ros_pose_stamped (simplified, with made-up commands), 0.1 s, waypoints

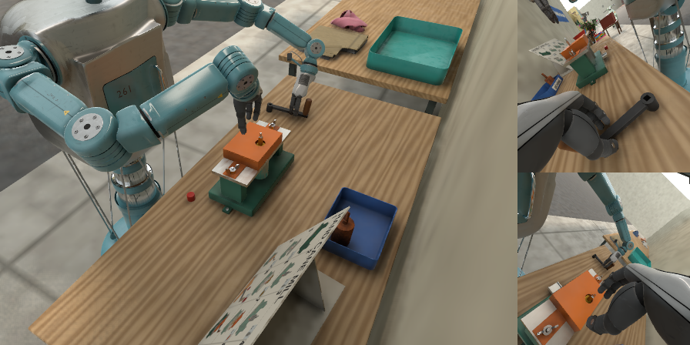R 483 22 268, 0 0 -100, -18 98 0, 44, tips 15 18 125, 24 76 126, 6 76 125. L 420 471 27, -13 -3 -99, -26 97 1, 30, tips 15 -24 124, 21 -69 126, 4 -70 126. Base. Camera 861 -609 797, -35 63 -69, 87 49 1
right_pose: {position: {x: 0.4832, y: 0.0224, z: 0.2679}, orientation: {x: 0.088, y: -0.996, z: 0.000, w: 0.000}}
right_gripper: {position: 0.0437}
right_thumb: {thumb_x: 0.0153, thumb_y: 0.0176, thumb_z: 0.1246}
right_index: {index_x: 0.0238, index_y: 0.0761, index_z: 0.1257}
right_middle: {middle_x: 0.0060, middle_y: 0.0765, middle_z: 0.1252}
left_pose: {position: {x: 0.4199, y: 0.4707, z: 0.0271}, orientation: {x: 0.129, y: -0.990, z: 0.006, w: 0.064}}
left_gripper: {position: 0.0300}
left_thumb: {thumb_x: 0.0149, thumb_y: -0.0245, thumb_z: 0.1242}
left_index: {index_x: 0.0209, index_y: -0.0691, index_z: 0.1255}
left_middle: {middle_x: 0.0039, middle_y: -0.0699, middle_z: 0.1255}
base: {forward: 0.0000, left: 0.0000, turn_left: 0.000}

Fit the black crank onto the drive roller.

right_gripper: {position: 0.0436}
right_thumb: {thumb_x: 0.0152, thumb_y: 0.0176, thumb_z: 0.1246}
right_middle: {middle_x: 0.0060, middle_y: 0.0767, middle_z: 0.1252}
left_pose: {position: {x: 0.4199, y: 0.4707, z: 0.0181}, orientation: {x: 0.128, y: -0.990, z: 0.011, w: 0.064}}
left_gripper: {position: 0.0304}
left_thumb: {thumb_x: 0.0148, thumb_y: -0.0242, thumb_z: 0.1242}
left_index: {index_x: 0.0207, index_y: -0.0698, index_z: 0.1255}
left_middle: {middle_x: 0.0040, middle_y: -0.0699, middle_z: 0.1258}
base: {forward: 0.0005, left: 0.0003, turn_left: 0.000}
